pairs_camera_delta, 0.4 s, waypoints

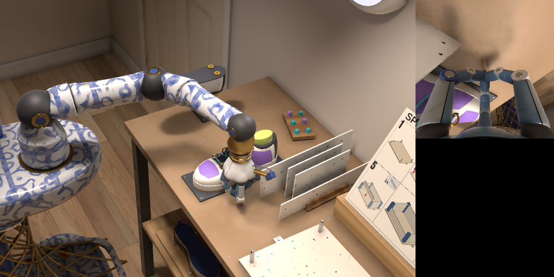R 85 164 1791, -1 77 64, -81 37 -45, 0, tips 0 -7 134, 6 4 133, -6 4 134. Base. Camera 1313, 2 -76 -65

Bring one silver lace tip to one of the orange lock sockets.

position x=+0 y=-17 z=-14 rotation rx=+0.1 ry=-0.1 rz=+0.1 thumb thumb_x=+0 thumb_y=+11 thumb_z=-8 index index_x=-12 index_y=-8 index_z=-10 middle middle_x=+13 middle_y=-7 middle_z=-11 | base forward=+0 left=+0 turn_left=+0.0
